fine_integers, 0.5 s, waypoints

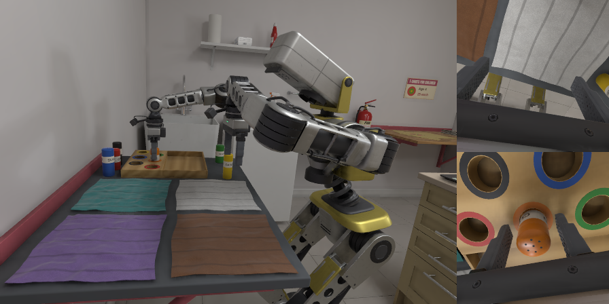R 571 -375 58, 0 0 -100, -6 -100 0, 58. L 341 -17 149, 0 0 -100, 0 -100 0, 110. Base. Camera 581 743 363, -27 -93 -25, -96 27 6
57127,-37468,5770,31381,-1018,-41,5832,34141,-1700,14913,-31415,1,-20,11000,0,0,0

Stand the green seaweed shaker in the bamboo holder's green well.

57116,-37495,6919,31374,-911,-49,5821,34140,-1707,14875,-31413,5,-24,11000,-1,-1,4
